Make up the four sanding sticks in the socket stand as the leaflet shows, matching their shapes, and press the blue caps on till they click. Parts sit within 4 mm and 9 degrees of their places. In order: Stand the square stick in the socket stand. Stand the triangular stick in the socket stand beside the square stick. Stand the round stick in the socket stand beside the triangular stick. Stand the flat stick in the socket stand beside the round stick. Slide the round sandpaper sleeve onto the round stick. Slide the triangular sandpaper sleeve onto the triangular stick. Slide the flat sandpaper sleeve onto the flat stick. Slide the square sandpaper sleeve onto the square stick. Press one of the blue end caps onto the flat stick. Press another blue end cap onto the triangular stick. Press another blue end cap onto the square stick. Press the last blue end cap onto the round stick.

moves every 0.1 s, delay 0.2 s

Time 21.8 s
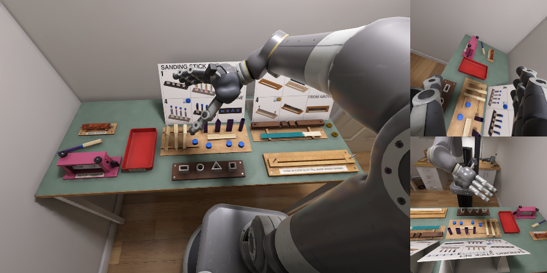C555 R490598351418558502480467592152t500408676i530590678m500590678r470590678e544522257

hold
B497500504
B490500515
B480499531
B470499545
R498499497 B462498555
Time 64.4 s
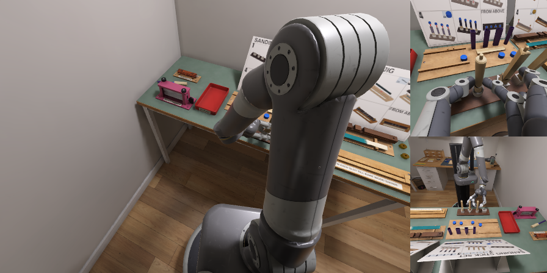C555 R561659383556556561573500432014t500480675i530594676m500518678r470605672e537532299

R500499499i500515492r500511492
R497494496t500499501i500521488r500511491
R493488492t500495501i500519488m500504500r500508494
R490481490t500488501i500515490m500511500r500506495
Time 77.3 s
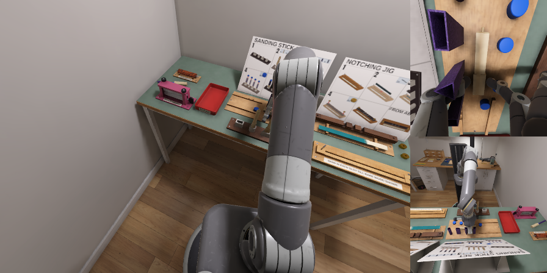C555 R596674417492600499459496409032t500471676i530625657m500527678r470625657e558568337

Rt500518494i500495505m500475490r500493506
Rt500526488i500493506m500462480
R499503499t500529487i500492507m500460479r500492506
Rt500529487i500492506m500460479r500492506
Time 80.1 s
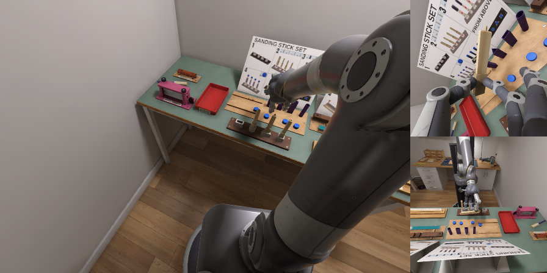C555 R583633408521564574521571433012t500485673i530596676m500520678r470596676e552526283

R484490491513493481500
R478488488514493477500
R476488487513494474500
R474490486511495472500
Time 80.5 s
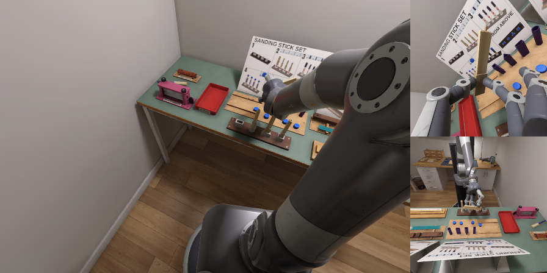C555 R576627405527540588550572452012t500484673i530595676m500520678r470594676e551525279

R471494484508497471500
R466500483505500470500t500515494m500458473
R464509482502502470500
R466521483498504471500e479519548
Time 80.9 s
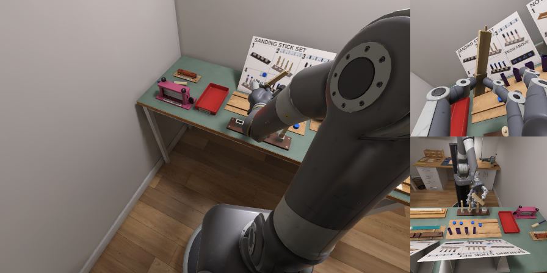C555 R565623399533518593577552463012t500484673i530595676m500520678r470594676e548526282

R469533485496505473500e472527557
R474542488495505477500e470536561
R482548492494505482500e470541559
R489547495496504489500t500515494m500459474e473542550
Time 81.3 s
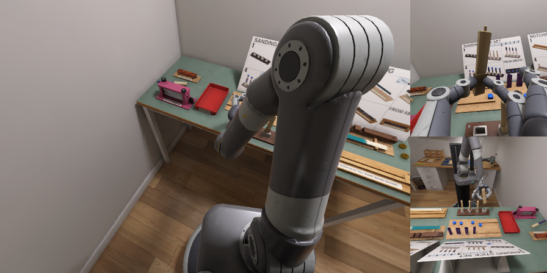C555 R549636391543505590589511456012t500484673i530595676m500519678r470594676e537537307

R493542497e478538539
R496532498e485530527
R499521499500500500500
R501513499
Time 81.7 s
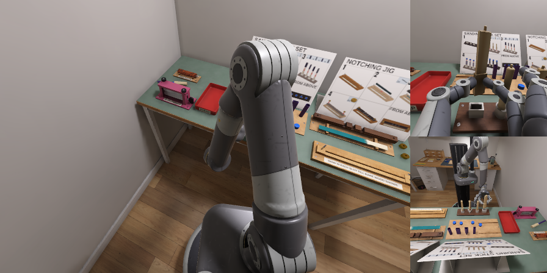C555 R546654389547504588588501453012t500484673i530595676m500519678r470594676e527553325

R500505500t500514494m500460474
hold
hold
Rt500516493m500458472
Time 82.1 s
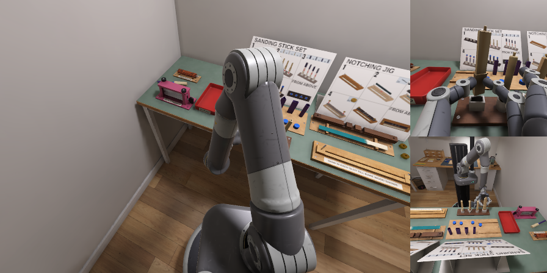C555 R545657389547504588588500453013t500483673i530595676m500519678r470594676e526557328

hold
Rt500517493m500457471
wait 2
R499500500500505500500
R497500501499510500500
R495501501498512499500
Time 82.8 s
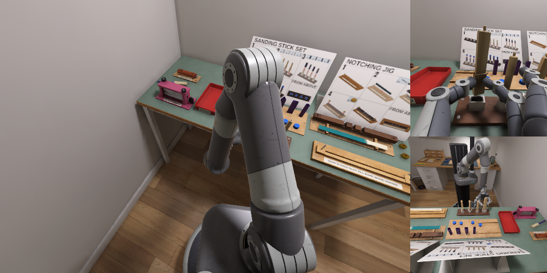C555 R545657389547504588588500453013t500482674i530595676m500519677r470594676e526556328

R496501501498513499500
R496501501499514500500
R496500501499513500500
R496500501499512500500e494506503
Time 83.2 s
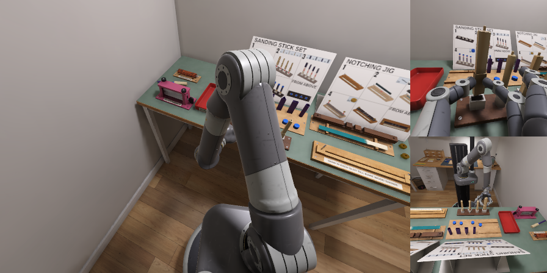C555 R544657389561505579579498439013t500482674i530595676m500519677r470594676e522557327

R497501501499511500500
R499501501499506500500
hold
hold
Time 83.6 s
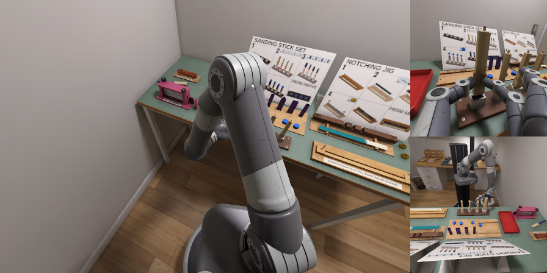C555 R543658389575506566566497425013t500482674i530595676m500519677r470594676e518560328

hold
hold
R500503500
R501506500500501500500
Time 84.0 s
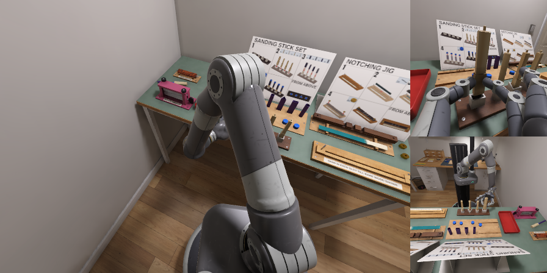C555 R543658389576507565565497424013t500482674i530595676m500519677r470594676e518560328

R500507500
R500507500
R500509500
R500511500t500517494m500456470
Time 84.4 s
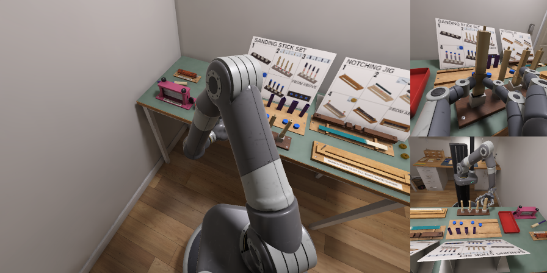C555 R543660389576506564564497424013t500482674i530595676m500519677r470594676e517562329

R501512500
R501512499
R501509500e499509506
R501507500t500518493m500458471e501507505
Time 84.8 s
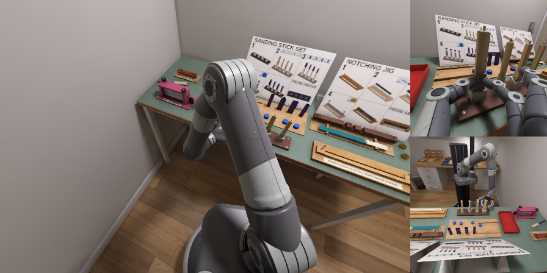C555 R543665389576506564564497424013t500481674i530595676m500518677r470594676e515567332

R501504500500500500500
hold
Rt500517493m500459472
hold
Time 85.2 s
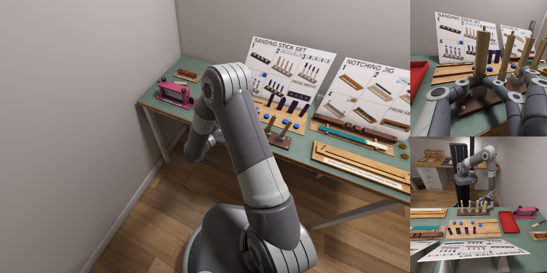C555 R543668389576506564565497424013t500481674i530595676m500518677r470594676e515568333

Rt500513495m500468480
Rt500504499m500488495
Rt500499500m500501500
Rt500498500m500502500
Rt500497500m500504500
Rt500496500m500505500
Rt500491501i500514493m500507501r500514493
R500500500t500490501i500520489m500506500r500517491
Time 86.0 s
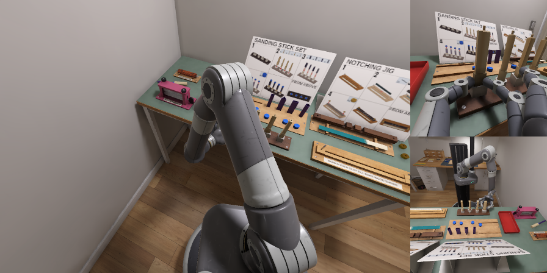C555 R543668389576506564565497424019t500478675i530595676m500521677r470594676e515568333

Rt500493501i500520488m500504500r500521488
Rt500497501i500516489r500515490
R499499499i500511491r500512491
R495497495i500507494r500508493
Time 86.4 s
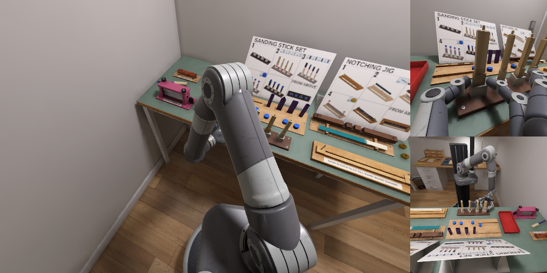C555 R543668389576506564564497424033t500470675i530613667m500527678r470610668e515568333

R489494491t500504500i500504496m500497500r500506495
R486490488499499501500t500507498i500500499m500490498r500501499
R487484488498497502500t500503500i500501499m500498501r500502499
R494474490496494504500t500509498i500499501m500489497r500498502e520466481
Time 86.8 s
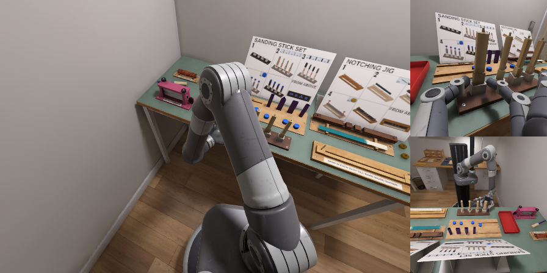C555 R541667387576506564565497424034t500470676i530624658m500527678r470623658e513567331

R500464494494492506500t500500501i500502499m500503501r500501499e538453473
R507463498493491507500m500503501e546451465
R511466500493491507500e545454459
R512468501493491507500
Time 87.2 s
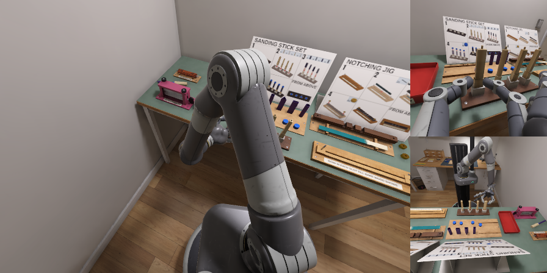C555 R537656383570515570571497430019t500477675i530624657m500519676r470623658e521553322

R513469501493490507500
R515472501494491507500
R517474502494491507500
R517475503493491507500
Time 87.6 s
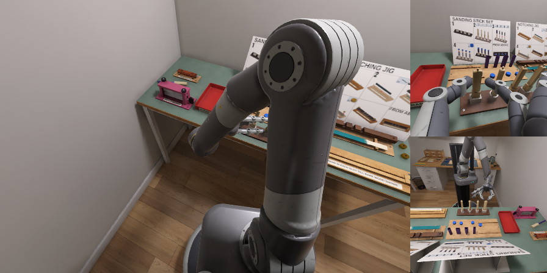C555 R543640384555531577582498442026t500474676i530625657m500524678r470625657e541530295

R518476504493491508500
R520478504494491508500
R521479505494491508500
R523478505494492508500
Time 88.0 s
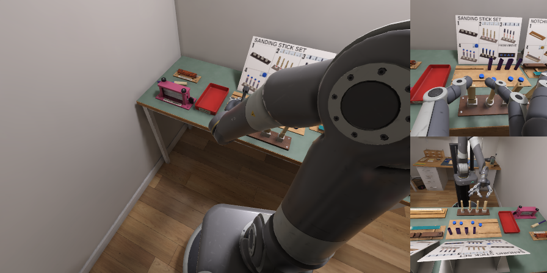C555 R551629386541543580589503454026t500474676i530625657m500524678r470625657e542523267

R527478506493492508500
R530479508492492508500
R531480509493492508500
R530483509494493507500
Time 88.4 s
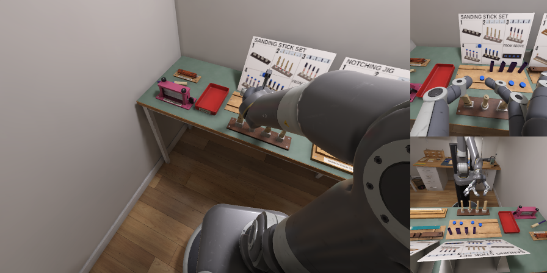C555 R560621388527553580593508464026t500474676i530625657m500524678r470625657e540522255

R531486508493494506500
R535487510493495505500
R542488513492495503500
R549491515490495502500
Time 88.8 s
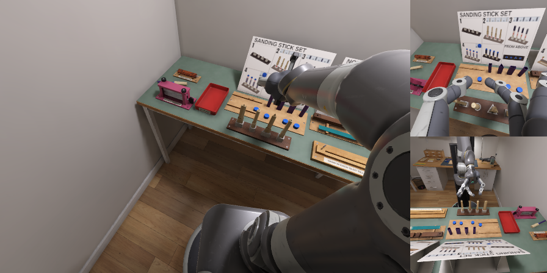C555 R575612392511565576595515473026t500474676i530625657m500524678r470625657e542522257

R552497516490497500500
R551503515490498498500
R549509515490499497500
R548516515491499495500
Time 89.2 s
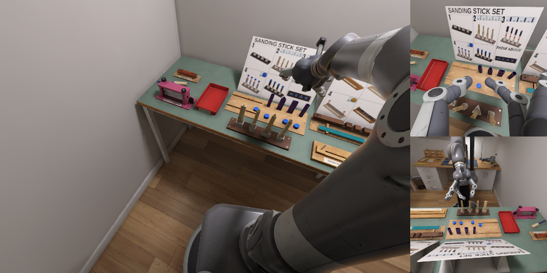C555 R594610397506574567596514477026t500474676i530625657m500524678r470625657e550523267

R545523515491500494500
R541529514492500494500
R536535513493500495500
R531540510494501496500
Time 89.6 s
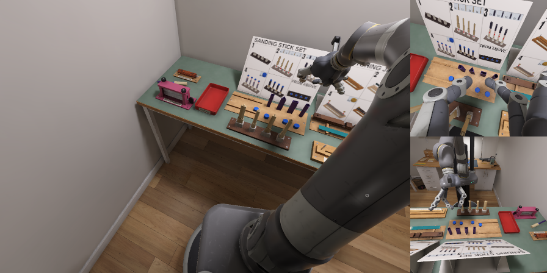C555 R618618404510584554597503477026t500474676i530625657m500524678r470625657e566530287

R525545508497501497500
R518546506
R512542504
R506534502e515511509
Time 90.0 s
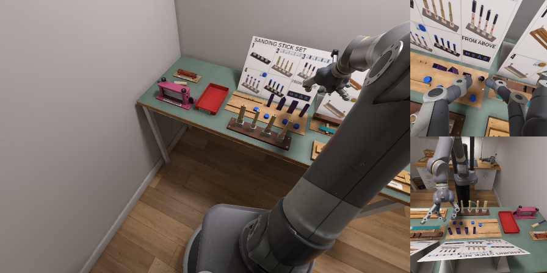C555 R631637408514587547597497477026t500474676i530625657m500524678r470625657e575538299

R501525501
R500516499
hold
R499501500
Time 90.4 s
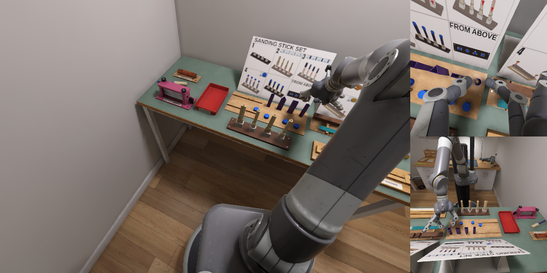C555 R634650409514587547597497477026t500474676i530625657m500524678r470625657e580541302

hold
R500500500
hold
hold
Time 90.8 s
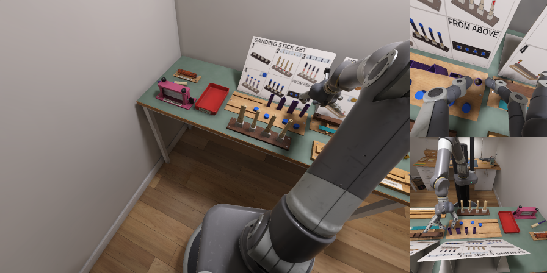C555 R634652409515587548597496477026t500474676i530625657m500524678r470625657e580542302

hold
R500505500
R500510499
R500513499
R499513500
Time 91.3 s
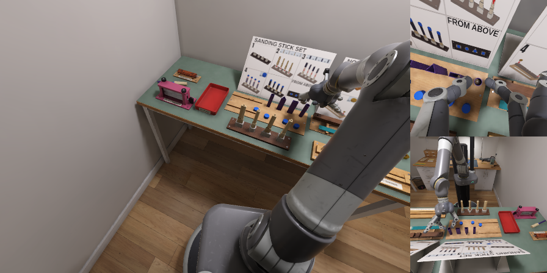C555 R634653409515587548597496477026t500474676i530625657m500524678r470625657e580542303

R499512500
R500510500
hold
R500501500
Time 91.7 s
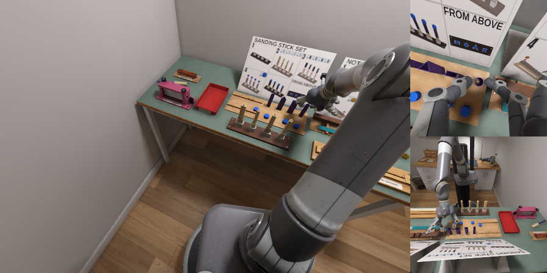C555 R634659408514587548597496477026t500474676i530625657m500524678r470625657e582544304

hold
Rt500509500m500492500
Rt500502499i500499500m500497499r500500501
Rt500505498i500497502m500492497r500496504
Rt500501500i500500499m500498500r500499501
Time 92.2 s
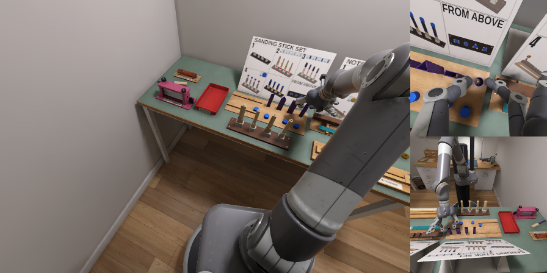C555 R634659408515587548597496477024t500475676i530625657m500523678r470625657e582544305

Rt500505499i500499501m500495499r500499501
Rt500507498i500496503m500491498r500498502
Rt500508497i500493506m500489496r500493505
Ri500492506m500489496r500490508
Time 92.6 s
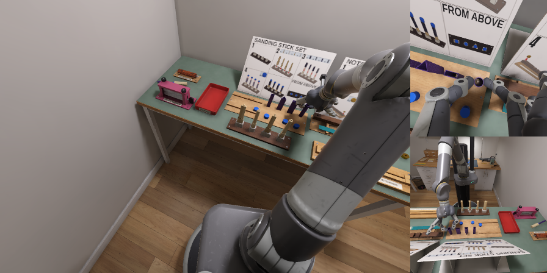C555 R634659408515587548597496477018t500478676i530623658m500519678r470622660e582544305

Rt500507498i500492506
Ri500492505r500492505
R500496500i500492505r500494504
R500489500i500492505r500495503
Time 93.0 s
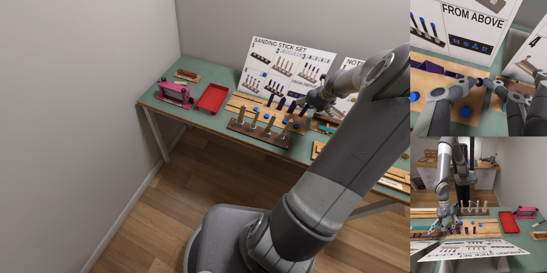C555 R634659408515587548597496477015t500480675i530615664m500518678r470614666e582544305

R500480500i500493504r500493504
R499472499500499500500i500493504
R494469498i500494504r500494503
R485470496500498500500i500495503r500495502
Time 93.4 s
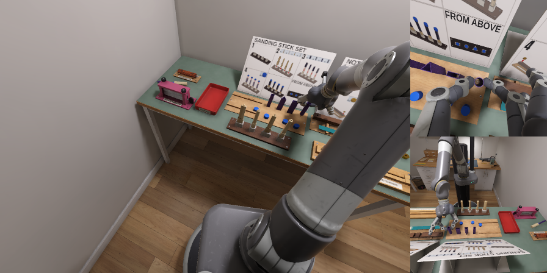C555 R634655408515587548597496477015t500480675i530605670m500518678r470606671e581543303

R474472494500497500500i500494503r500495502
R464472491499496500500i500494503r500495502
R458473489499495500500
R455475488500495500500
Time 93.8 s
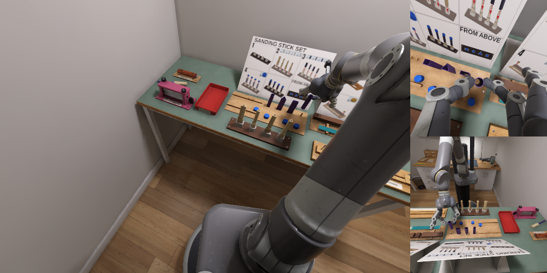C555 R627641407513586549598496480015t500480675i530599674m500518678r470598675e574536297

R455476489500495501500
R455476489499494501500
R454478488499494500500
R454478488500495500500
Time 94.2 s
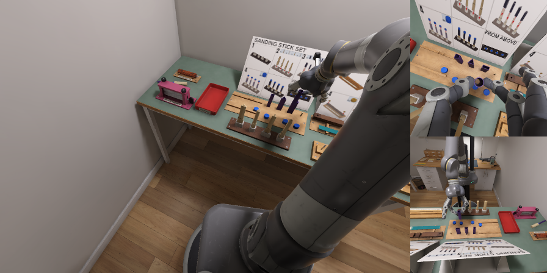C555 R608630402510586550599496487015t500480675i530594676m500518678r470596676e563529286

R453479488500495501500
R453480488499494501500
R454482488499495501500
R456484489500496500500
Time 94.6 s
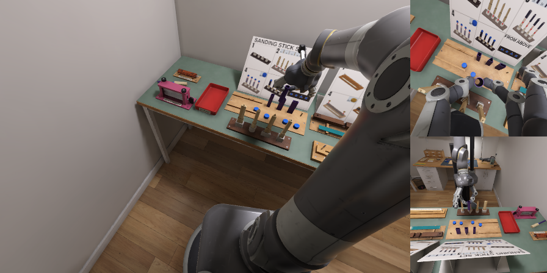C555 R585619396505586550600496496015t500480675i530594676m500518678r470596676e551524272

R461490491500497500500
R470496493499498501500
R480504495
R491509498
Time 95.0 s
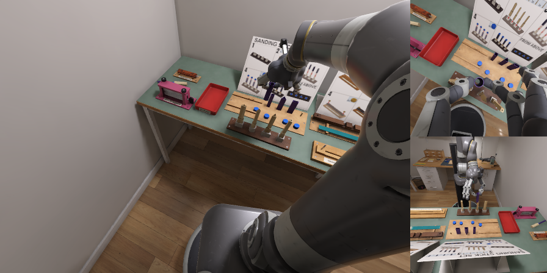C555 R568613392503586551600496501015t500480675i530594676m500518678r470596676e547523265

R497509500500499500500
R499505500
hold
hold
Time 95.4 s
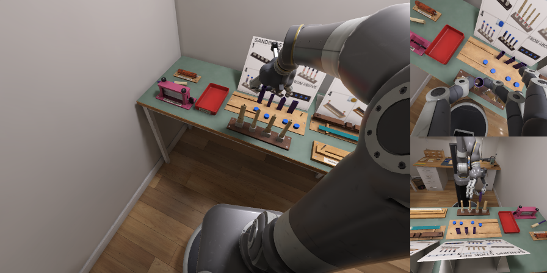C555 R562616390502587550600496503015t500480675i530594676m500518678r470596676e546522264

hold
hold
R501501494
R501503487
R500505484500500499500
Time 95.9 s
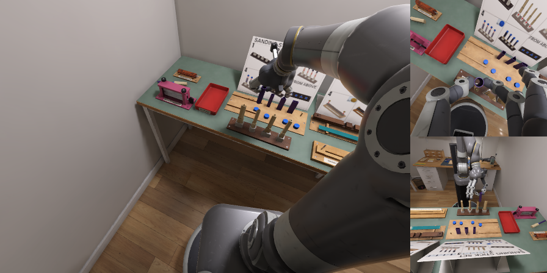C555 R562616390502587550600497503015t500480675i530594676m500518678r470596676e546522264

R500506485
R500508490
R500507495
R500507499
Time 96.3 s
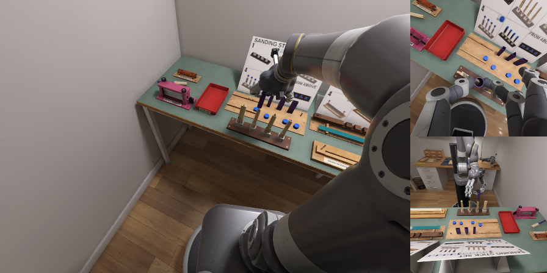C555 R562619384502587550600496503015t500480675i530594676m500518678r470596676e544522259

R500508500
R500510500
R500511500
R500517500
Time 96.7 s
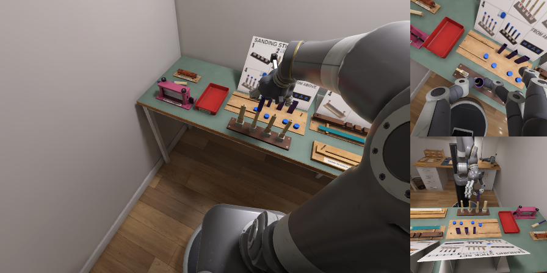C555 R562622383502587550600496503015t500480675i530594676m500518678r470596676e544522260

R500523500
R500527500
R500526500
R500525499
